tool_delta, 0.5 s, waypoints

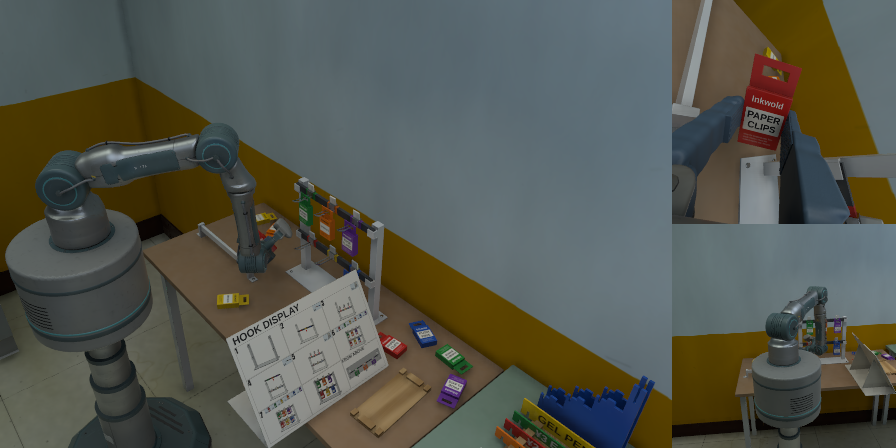R -219 1106 1587, 8 36 93, 71 -67 20, 49. Base. Camera 1240, 0 55 84, 100 -1 0

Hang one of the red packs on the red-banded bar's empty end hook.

R449507443449497561496 B500500500
